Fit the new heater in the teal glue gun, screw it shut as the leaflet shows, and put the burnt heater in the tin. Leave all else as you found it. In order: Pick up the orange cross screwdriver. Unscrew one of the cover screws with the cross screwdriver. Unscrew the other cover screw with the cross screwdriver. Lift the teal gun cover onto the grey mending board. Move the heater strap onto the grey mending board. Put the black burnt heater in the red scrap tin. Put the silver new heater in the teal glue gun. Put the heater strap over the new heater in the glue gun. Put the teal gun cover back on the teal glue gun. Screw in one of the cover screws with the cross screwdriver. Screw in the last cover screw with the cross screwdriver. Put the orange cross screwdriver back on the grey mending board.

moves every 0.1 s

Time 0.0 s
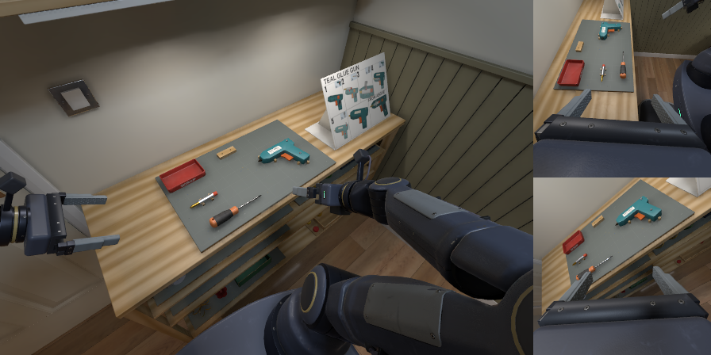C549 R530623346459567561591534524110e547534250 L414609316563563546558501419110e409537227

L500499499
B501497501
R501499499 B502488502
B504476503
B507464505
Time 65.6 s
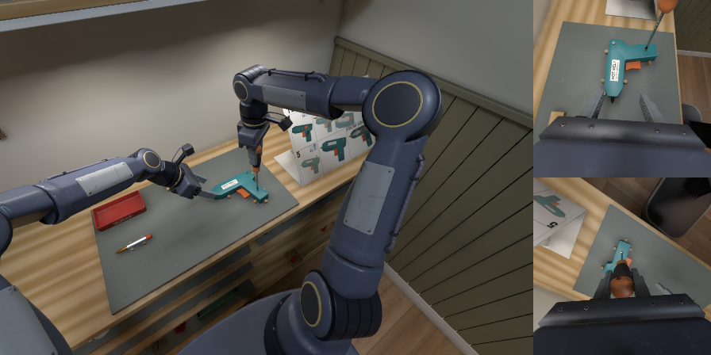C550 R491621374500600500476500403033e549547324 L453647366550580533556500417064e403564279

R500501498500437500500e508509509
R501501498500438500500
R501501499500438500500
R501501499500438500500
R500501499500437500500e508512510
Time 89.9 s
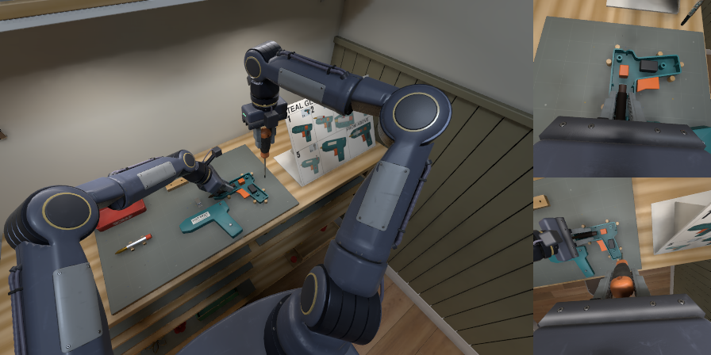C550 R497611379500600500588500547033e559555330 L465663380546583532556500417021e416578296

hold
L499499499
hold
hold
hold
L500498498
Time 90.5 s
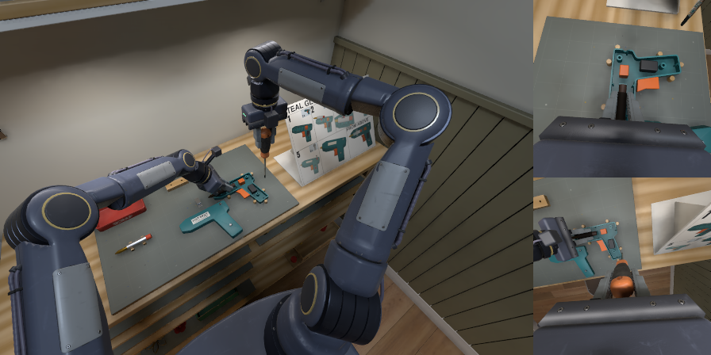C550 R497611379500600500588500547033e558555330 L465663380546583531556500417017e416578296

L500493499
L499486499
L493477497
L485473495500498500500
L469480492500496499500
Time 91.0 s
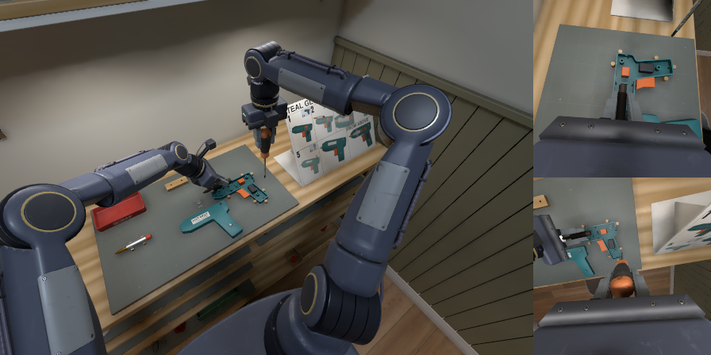C550 R497611379500600500588500547033e558555330 L461654379545583532558500418017e415573292

L454493489500494500500
L446499487500493500500
L446500487500493500500
L446501487500493500500
L446501487500493500500e473502481
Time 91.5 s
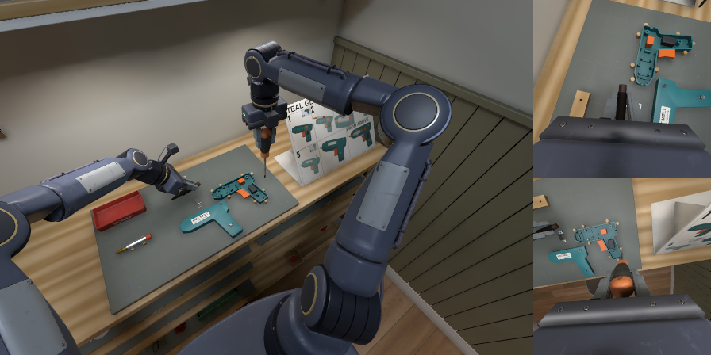C550 R498611379500600500588500547033e559555330 L433654373541583538567500426017e402570283

L446500487500493500500
L446500487500493500500
L447500487500493500500
L448500487500493500500
L446500487500493500500
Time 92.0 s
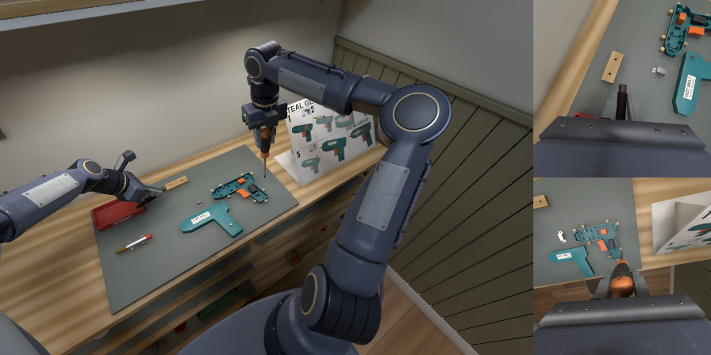C550 R498611379500600500588500547033e559555330 L405654367536583543576500435017e391570272

L448501487500494500500
L447501487500493500500
L451500488500493500500
L463500491500495501500e488508491
L477500494500497501500e491507495
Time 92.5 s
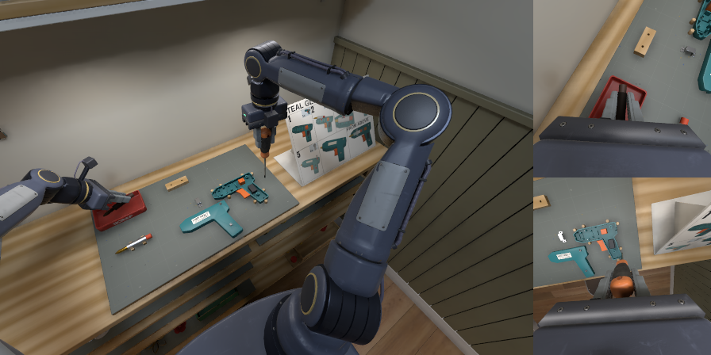C550 R498611379500600500588500547033e559555330 L382655362531583546583500444017e383573266

L489500497e496505499
Le500502501
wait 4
L501499499
hold
hold
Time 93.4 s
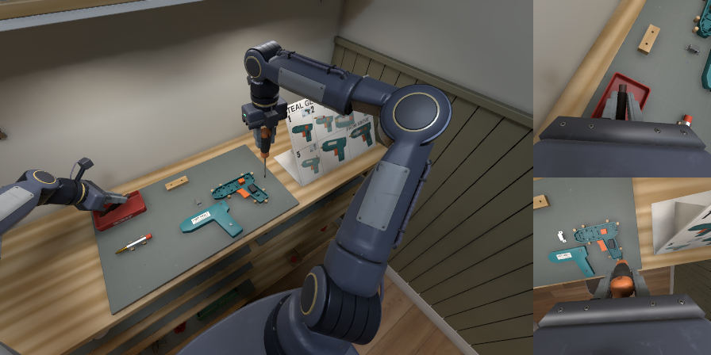C550 R498611379500600500588500547033e559555330 L380655361531583546583500444017e382574265

L501504500
L501509500
L500515500
L500517499
L500514499
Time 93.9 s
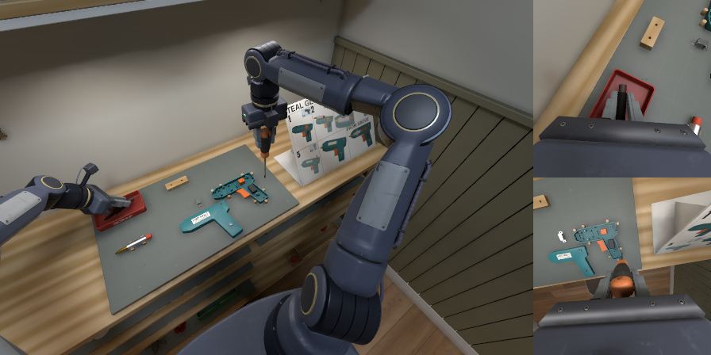C550 R498611379500600500588500547033e559555330 L380662362531583546583500444017e382577267

L500509499
L500504499
hold
hold
L500499499500500500512
hold
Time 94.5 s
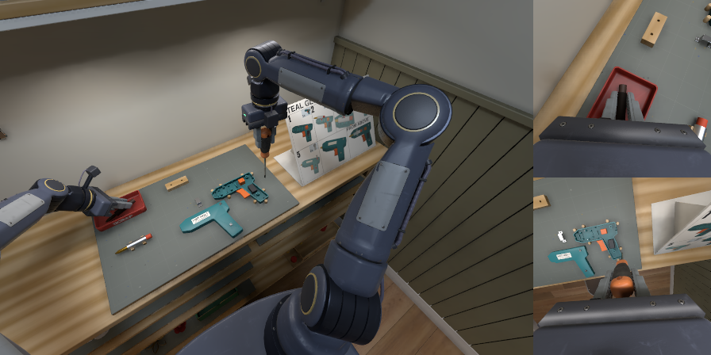C550 R498611379500600500588500547033e559555330 L380663362531583546583500444018e381578267

hold
hold
L500498499
L500493499
L501486497500501500500
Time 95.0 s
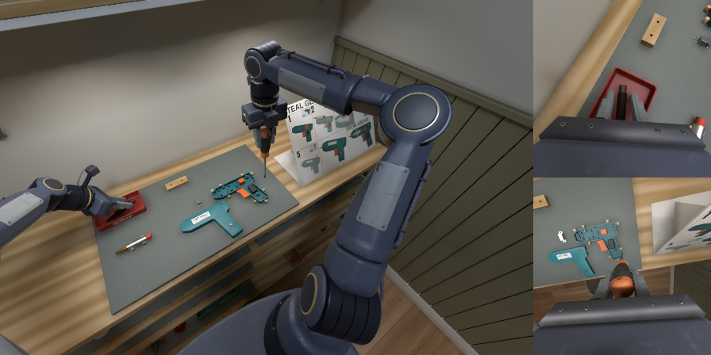C550 R498611379500600500588500547033e559555330 L380662362531583546583500444029e381578267

L505478491500503500500
L510474482500506500500
L517482469500509500500
L522495459500512499500
L525502455500514499500
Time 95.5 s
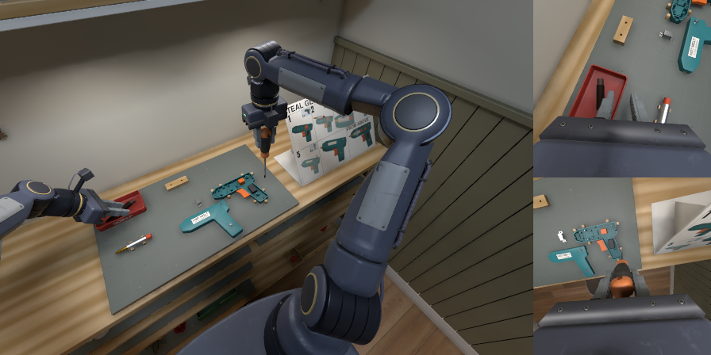C550 R498611379500600500588500547033e559555330 L388655348538583541574500433029e382568258

L525504454500515500500e494491472
L524503455500514500500
L522503459500512499500
L517502469500510499500
L510501481500506500500
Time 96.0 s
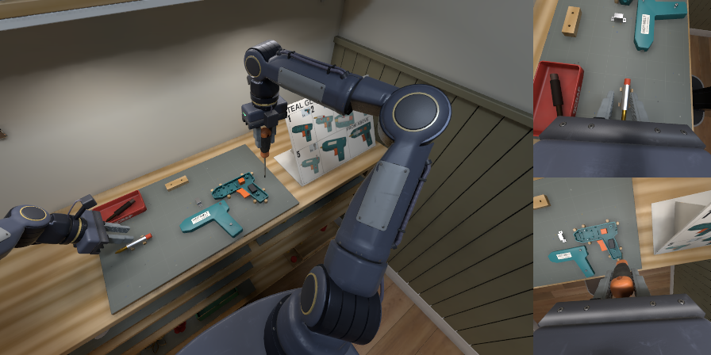C550 R498611379500600500588500547033e559555330 L398656328546583533558500419029e380563245

L505500490500503500500
hold
hold
hold
L503505502
L507510504
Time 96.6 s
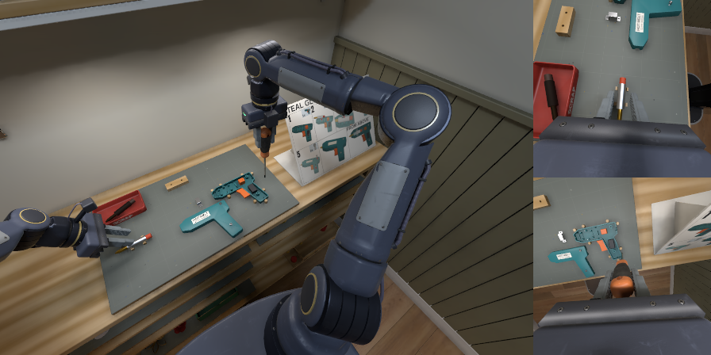C550 R498611379500600500588500547033e559555330 L399657327546583532557500418029e380563245

L509514505
L509515505500501500500
L508513504
L506510503
L503505501
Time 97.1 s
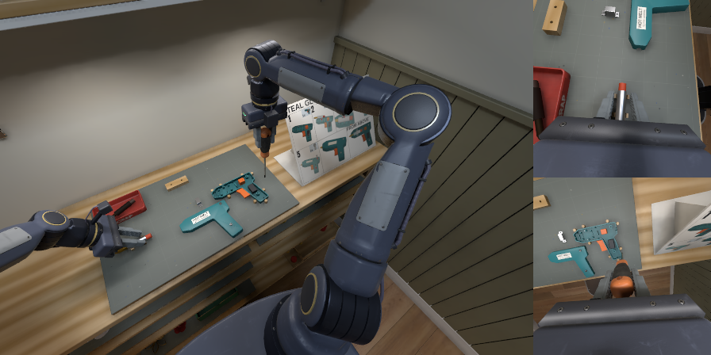C550 R498611379500600500588500547033e559555330 L404664330547583531556500417029e379567249

hold
hold
L501499499500500500471
hold
hold
hold
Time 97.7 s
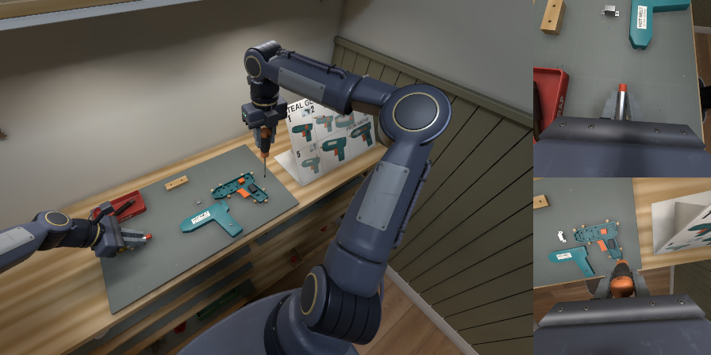C550 R498611379500600500588500547033e559555330 L404664330546583531556500417017e379567250

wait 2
L500498499
L500491499
L502483501
L511476508
L522475517500500501500
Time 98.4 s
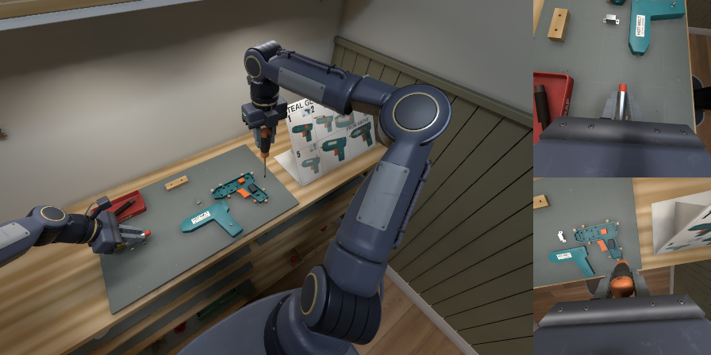C550 R498611379500600500588500547033e559555330 L406658332546583532556500417017e381564249

L533484526499500501500e514495522
L540494532e514502531
R500499499 L543500535500500501500e516505536
L543500535500500501500
L543500534500500501500
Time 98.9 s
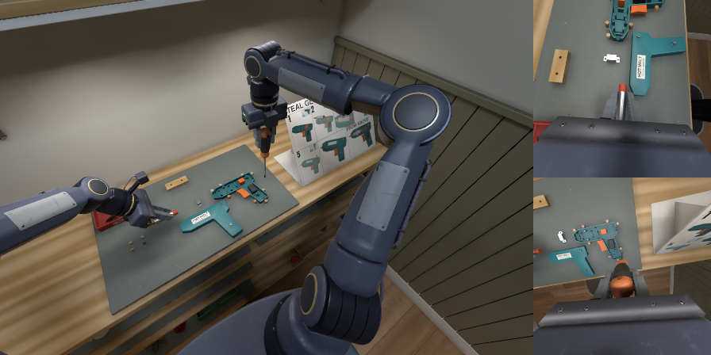C550 R498611379500600500588500547033e559555330 L425655348545584530556500417017e390563264

L544500534
L543500534500500501500
L543499534
L543499534500500501500
L542500534500499501500e532514532
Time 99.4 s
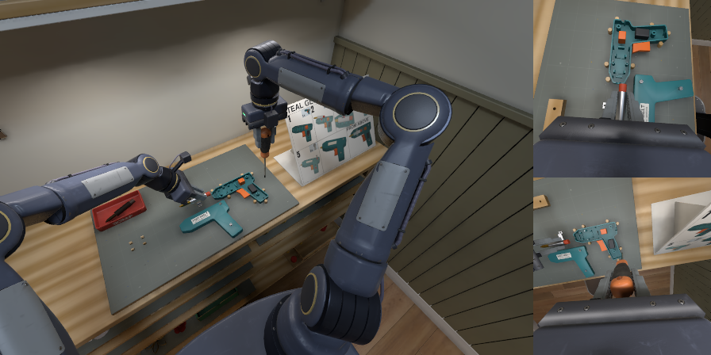C550 R498611379500600500588500547033e559555330 L448655367544585529556500417017e405567283

L539501531500499501500e531516529
L535502527500500501500e529517526
L525505519
L516508512
L506506504
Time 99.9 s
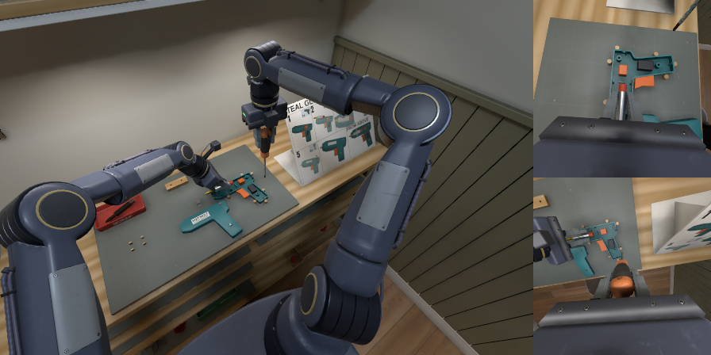C550 R497611379500600500588500547033e558555330 L464658380543586528556500417017e418574294

L502501500
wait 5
L499499499
hold
hold
hold
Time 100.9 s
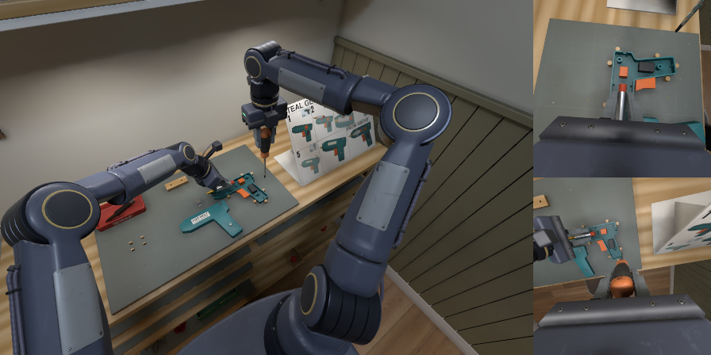C550 R497611379500600500588500547033e558555330 L464659380543586529556500417017e419575295

L500502498
L500506498
L499508499
L499507499
L500504500501500499500
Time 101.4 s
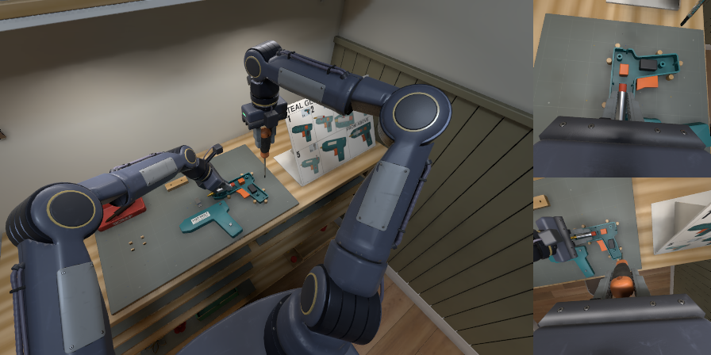C550 R497611379500600500588500547033e558555330 L464662380543586529556500417017e418576295

L502502500
L501501500502500497500
L500501499503500496500
L499501498
hold
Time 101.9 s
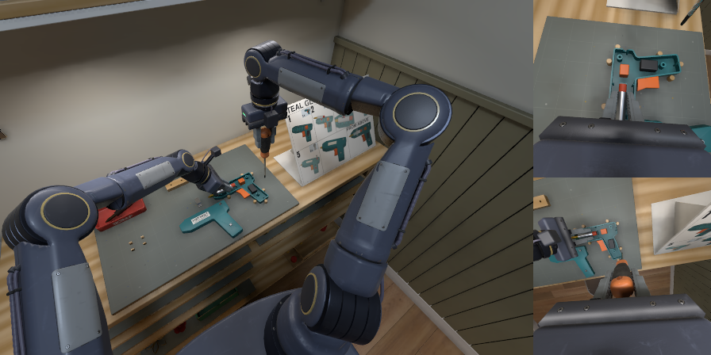C550 R497611379500600500588500547033e558555330 L465663380546583531556500417017e416578295

hold
hold
L499499499500500500510
L499499499500500500505
hold
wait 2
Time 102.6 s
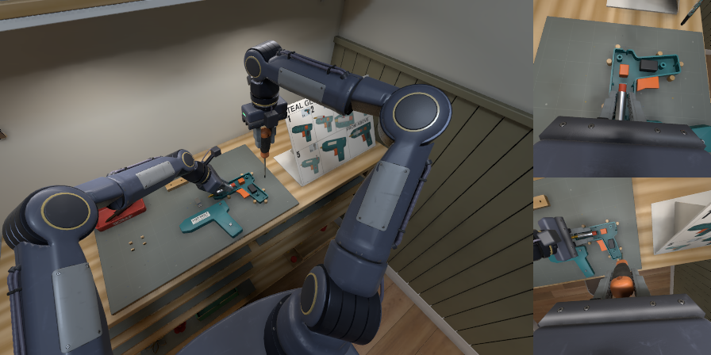C550 R497611379500600500588500547033e558555330 L465663380546583531556500417022e416578295

hold
L500498498
L500491498
L498484497500500500512
L486480491
L472481484
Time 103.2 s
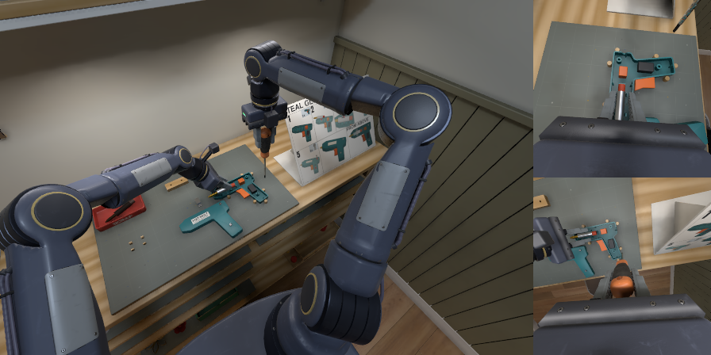C550 R497611379500600500588500547033e558555330 L463658379546583531556500417022e414575293

L460489478501500499500
L455498474
L453502473e464499476
L456502474e467501476
L466502480500500499500e477501482
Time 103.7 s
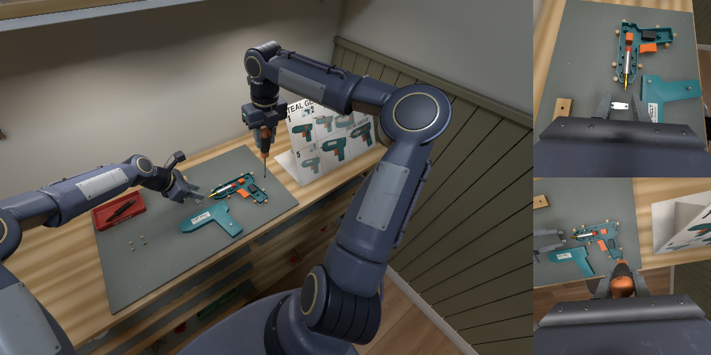C550 R498611379500600500588500547033e559555330 L440656367547582532556500417034e398571280

L477501486
L489500493
hold
hold
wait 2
L503504501
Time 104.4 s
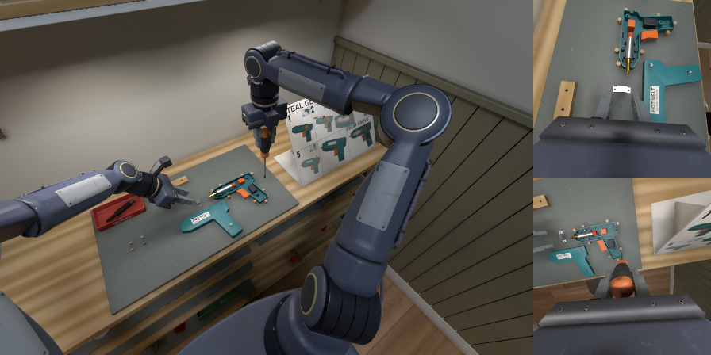C550 R498611379500600500588500547033e559555330 L434657363548582532556500417034e394570277

L506510503
L509514504
L509514505
L508513504
L505510503
